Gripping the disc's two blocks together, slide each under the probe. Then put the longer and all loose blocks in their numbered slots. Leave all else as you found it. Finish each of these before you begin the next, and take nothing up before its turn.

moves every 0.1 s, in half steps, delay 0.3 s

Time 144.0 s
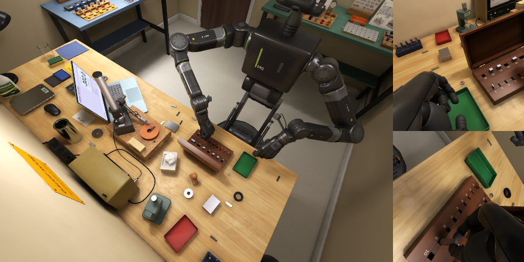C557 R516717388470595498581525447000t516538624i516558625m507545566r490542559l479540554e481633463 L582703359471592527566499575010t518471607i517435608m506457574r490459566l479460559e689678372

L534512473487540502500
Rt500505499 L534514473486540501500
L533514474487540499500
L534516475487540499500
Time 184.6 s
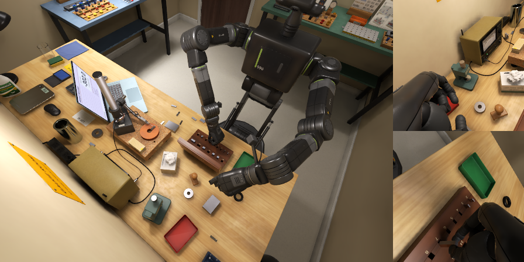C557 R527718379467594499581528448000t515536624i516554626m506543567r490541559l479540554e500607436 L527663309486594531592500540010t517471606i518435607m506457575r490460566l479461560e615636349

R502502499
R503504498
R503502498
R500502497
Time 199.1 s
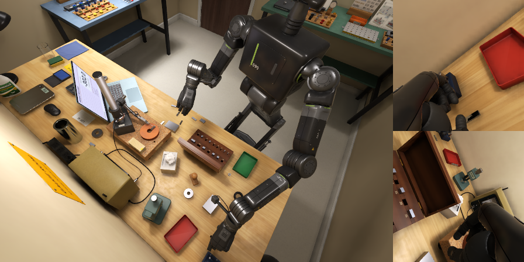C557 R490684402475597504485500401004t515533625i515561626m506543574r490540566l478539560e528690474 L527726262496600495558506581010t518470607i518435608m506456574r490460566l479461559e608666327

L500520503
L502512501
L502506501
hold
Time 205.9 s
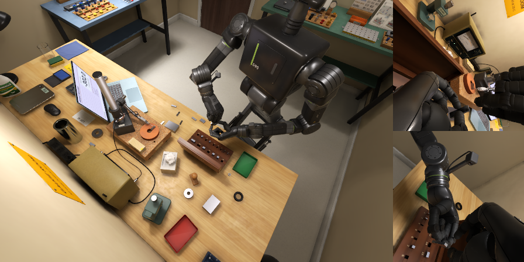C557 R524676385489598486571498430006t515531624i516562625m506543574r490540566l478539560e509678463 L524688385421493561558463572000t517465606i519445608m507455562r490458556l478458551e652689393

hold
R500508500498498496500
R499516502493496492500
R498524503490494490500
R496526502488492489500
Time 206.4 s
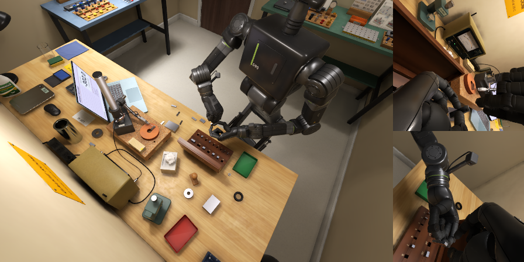C557 R523676385489598486571498430006t515531624i516562625m506543574r490540566l478539560e509678463 L523688385421493561558463572000t517465606i519445608m507455562r490458556l478458551e652689392

R497526500493494492500
R500522500496496495500t500502501i500499501
R501514498t500504501i500497501
Rt500505500i500496500
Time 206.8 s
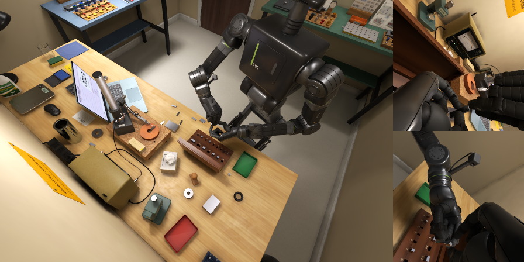C557 R523679385494598481573491432006t515531624i516562625m506543574r490540566l478539560e512681468 L523688385421493561558463572000t517465606i519445608m507455562r490458556l478458551e652689392

R498502499t500506500i501493500
R500502500t500505500i501494500
Rt500505500i501494500
R500502500i500498499
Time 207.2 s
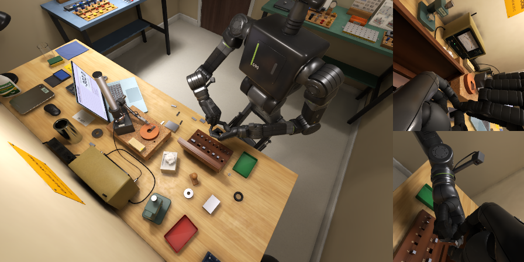C557 R523683385498598478575487435002t515535625i516560626m506543574r490540566l478539560e513682470 L523688385421493561558463572000t517465606i519445608m507455562r490458556l478458551e652689392

Rt500505498i501493498m500500499r500500499
Rt500506498i501492497m501500497r500500497l501501497
R498500499t501507497
Ri501496498m500500497r500500497
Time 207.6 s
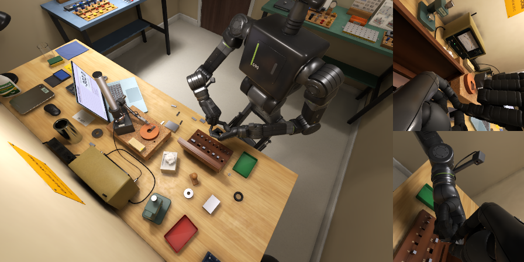C557 R524683385498597478574487435000t515538625i516556627m506543574r490540566l478539560e514682471 L523688385421493561558463572000t517465606i519445608m507455562r490458556l478458551e652689392

Rm500500497r500500497l500500498
Lt501497498i501504498
Rm500500497r500501497l500500498 L498498499498500499500t501500500i500501500
Lt500501500i500499500
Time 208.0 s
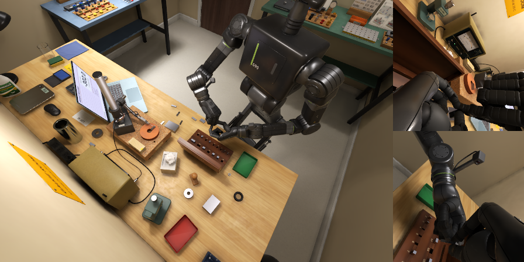C557 R524684385498597478574487435000t515537625i517553626m506543571r490540563l479540557e514682471 L523688385421493561558463572000t517465607i519445609m507455562r490458556l478458551e652689392

L498498499500502497500t500502500i500498500
L501500498498502496500t500503500i500497500
Lt500503500i499496500e500500493
L500500500497502498500t500507501i499491499m500501504r500500503l500501503
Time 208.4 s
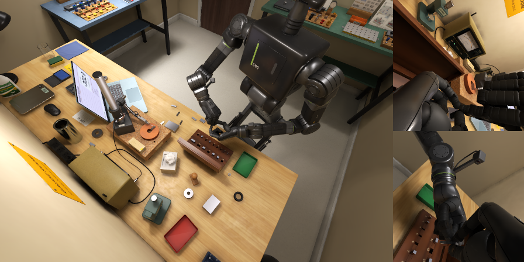C557 R523684385498598478574487434000t515537625i517552626m506543567r490541560l479540554e514682471 L523688385421494561558463572000t517465607i519445609m507455562r490458556l478458551e651690393

Lt500504500m500501506r500501504e500500483
L498498499498502496500m500500506r500503504l501502506
Li500499500m500500506r500501505l500501503e500500493
L505498494m500500506r500501505l500500503
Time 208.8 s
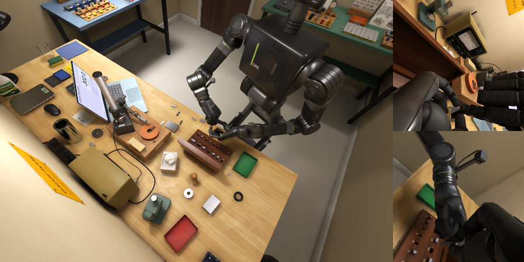C557 R523684385497598478574487435000t515537625i517552626m506543567r490541559l479540554e514682471 L524688385421496562558463572008t517470607i518439608m507456563r490458557l478458551e651690392

L518500486t500499500r500499503l500500502
L529502474496502499500r500500502
L537500467488506496500r500500502l501500501
L533498462479510492500l501500501
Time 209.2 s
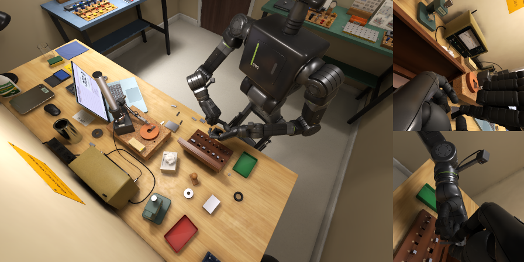C557 R523684385497598478574487435000t515537625i517552626m506543567r490541559l479540554e514682471 L524688385422498562558463572011t517472607i518435608m507457572r490460563l478460557e652690390

L526496465472514487500
L519494464468516486500l500501501
L515492466466518485500
L511492466465518484500
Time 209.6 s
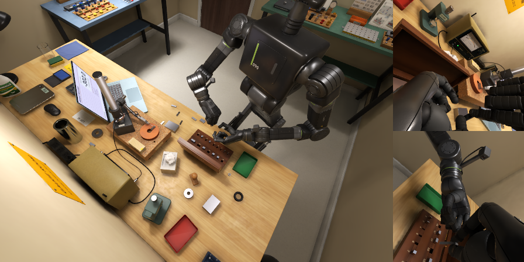C557 R524684385497598478574487435000t515537625i517552626m506543567r490541559l479540554e514682471 L530689379424505565560466573011t517471607i518435608m507456574r490460566l479460559e658687380

L509492464465518484500
R502504497502500501500 L508492466465518487500
R509514492504498505500 L508490466465518487500
R520532483507496510500 L507490468466518485500
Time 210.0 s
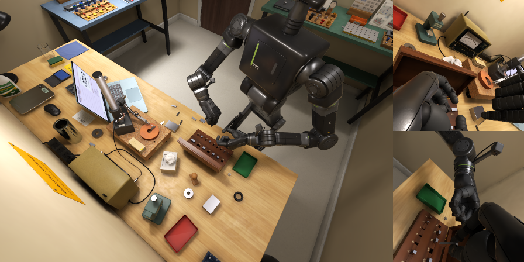C557 R523684385497598478574487435000t515537625i517552626m506543567r490541559l479540554e514682471 L534688373432524569565475572011t517471607i518435608m507456574r490460566l478461559e659683366

R532552474511494518500 L505492466465518484500
R542572464515492524500e507500470 L505492466466518485500
R547582460515492526500t503508498i500498499m500501499l500501499e495492466 L505490466466518485500
R545588463517492527500e483482465 L505490466466518485500
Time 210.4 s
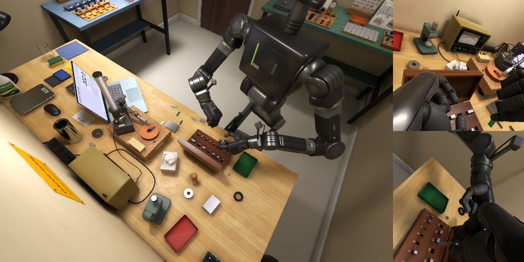C557 R525687383494598480576491435000t515537625i517552626m506543567r490541559l479540554e514683469 L536688366445549568572487568011t517471607i518435608m507456574r490460566l478461560e657678352

R538588469515492526500e489484462 L504492468465518484500
R531580475515492524500e489482462 L504492468464518485500
R521562485510494517500e494488471 L503492470466518485500
R512544491506496512500e500494480 L503490470466518485500
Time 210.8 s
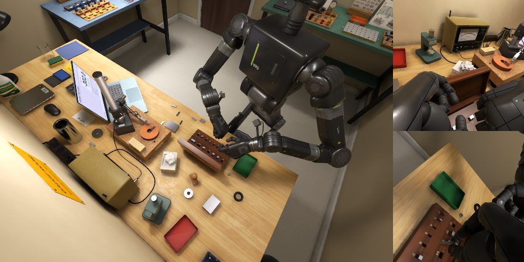C557 R533702376479597491579511439000t516537625i517552626m506544566r490541559l478541553e514681463 L538687359459569560579494561011t517471607i518435608m507456574r490460566l478461560e653672339

R507534498504496508500e507500488 L503492470465518484500
R503522500504498505500 L503492470464518485500
L503492470465518487500
L503492470466518485500
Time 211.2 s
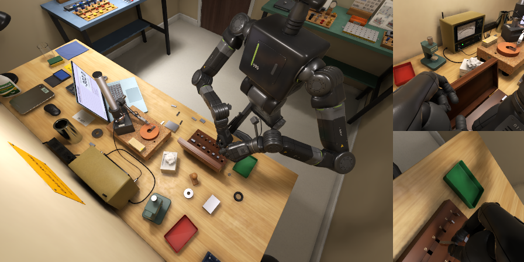C557 R537715372466594497579527444000t517537625i517552626m506544566r490541559l478541553e513679457 L539686352473585546586499552011t517471607i518435608m507456574r490460566l478461560e648666330

Rt500509498i500498499 L503494470465518484500
L501492471465518484500
L503494472466518485500
L502494477471514489500
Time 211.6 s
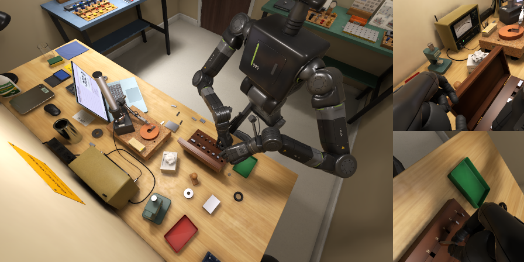C557 R538718372464593499579530446000t517537625i517552626m506544566r490541559l478541553e513679456 L540686345486595527591502541011t517471607i518435608m507456574r490460566l478461560e643662325

L502496484479510492500
L499496492486506495500
L500498497
hold
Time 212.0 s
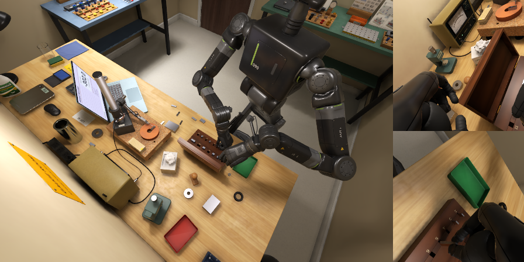C557 R538718372464593499579529446000t516537625i517552626m506544566r490541559l478541553e513679456 L541685338498600506595501530011t517471607i518435608m507456574r490460566l478461560e639659321

hold
hold
hold
hold
